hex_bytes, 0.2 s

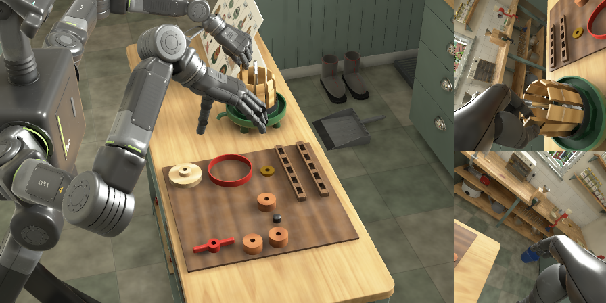R -26 843 1159, 7 100 -6, 100 -7 6, 96, tips 15 -12 123, 21 106 124, 4 106 125, -13 107 122, -28 104 102. L 5 1175 1924, 31 91 26, -74 6 66, 0, tips 15 -37 124, 16 -55 126, 7 -45 63, -11 -43 56, -22 -41 51. Base. Camera 1357, -2 62 79, 100 4 0

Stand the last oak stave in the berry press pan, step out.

80080080080080080000080080080080080080080080080080080080080080080080681980F8067E781DFE7800800800800800800800800800800800800800800800800800800
